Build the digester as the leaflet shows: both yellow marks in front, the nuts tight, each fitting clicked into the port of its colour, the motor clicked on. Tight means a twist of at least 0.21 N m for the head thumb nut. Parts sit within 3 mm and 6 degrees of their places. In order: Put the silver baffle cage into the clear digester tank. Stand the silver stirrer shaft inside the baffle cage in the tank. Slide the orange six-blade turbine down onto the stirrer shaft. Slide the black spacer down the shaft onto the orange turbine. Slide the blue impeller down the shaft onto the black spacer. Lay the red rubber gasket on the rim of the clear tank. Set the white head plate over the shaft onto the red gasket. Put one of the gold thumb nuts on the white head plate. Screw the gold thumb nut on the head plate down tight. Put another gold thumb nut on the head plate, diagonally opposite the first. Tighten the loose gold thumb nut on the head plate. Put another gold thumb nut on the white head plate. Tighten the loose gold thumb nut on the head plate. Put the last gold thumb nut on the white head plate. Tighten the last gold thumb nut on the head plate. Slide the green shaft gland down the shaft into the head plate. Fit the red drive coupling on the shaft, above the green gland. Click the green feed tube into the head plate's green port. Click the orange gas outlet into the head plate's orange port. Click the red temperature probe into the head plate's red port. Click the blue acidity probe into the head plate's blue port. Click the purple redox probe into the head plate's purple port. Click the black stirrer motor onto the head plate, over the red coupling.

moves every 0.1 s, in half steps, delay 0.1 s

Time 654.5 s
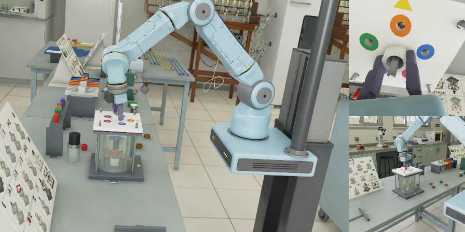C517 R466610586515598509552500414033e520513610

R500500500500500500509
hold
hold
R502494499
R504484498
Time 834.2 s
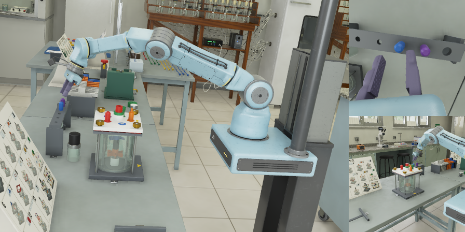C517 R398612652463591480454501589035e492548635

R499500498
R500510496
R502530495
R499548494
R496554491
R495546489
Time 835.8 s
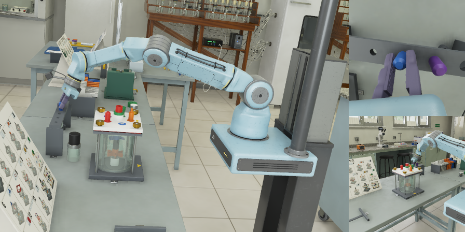C517 R397626649463591480454501589017e490555634

R500498500
R500488500
R500472500
R500446500
R500426500
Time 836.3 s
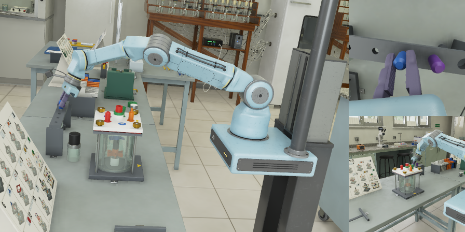C517 R397623649463591480454501589016e491554634

R500410500
R501410502
R501426502
R501448502
R500476500
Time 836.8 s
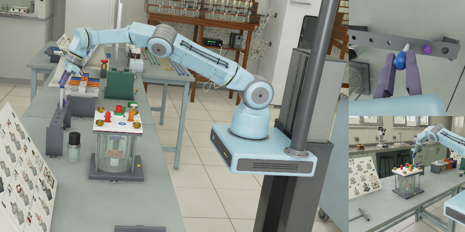C517 R397601649463591480454500589016e494545635

hold
hold
hold
hold
R511492486498496501500e509486481
R529480471498490501500
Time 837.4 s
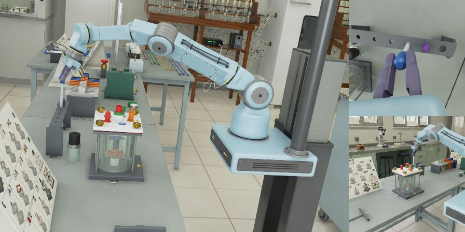C517 R397598649463591480454501589016e494544635

R552462450500482500500
R568450433502476499500
R579440419502472499500
R583440417499472498500
R585438417499470498500
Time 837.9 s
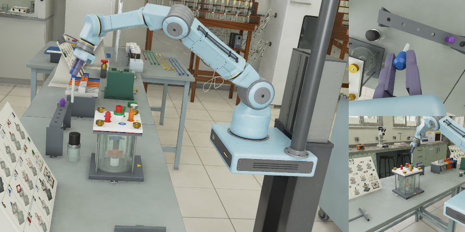C517 R413585632467590473437500577016e505526623

R585438417501470497500
R585440417501470497500
R585440417499470498500
R585440417500470500500
R585442417502470499500
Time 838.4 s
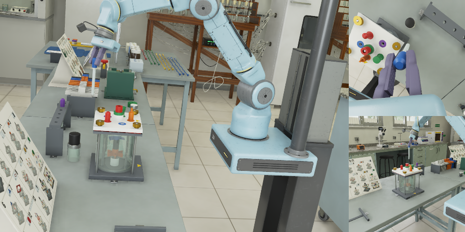C517 R436568609476590465418500557016e526506616

R586450414501468497500
R587466411499466498500
R586500414500464500500
R579536424500464500500
R554574446500472500500
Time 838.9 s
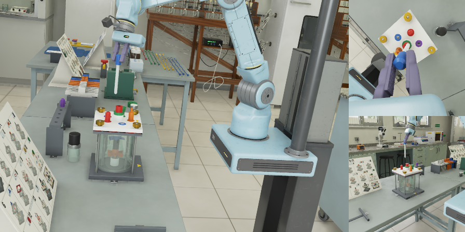C517 R460562585488590459404500528016e544495613

R533596467500478500500
R517584483501486497500
R505554496502494499500
R501526502500498500500
hold
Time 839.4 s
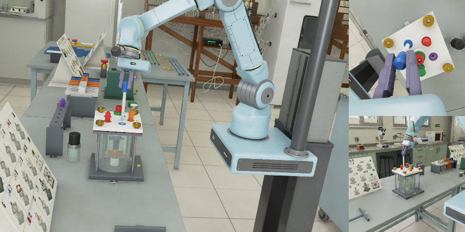C517 R466581578494591458401500514016e542498609

hold
hold
R500508500
R500516500
R500522500
R502526499
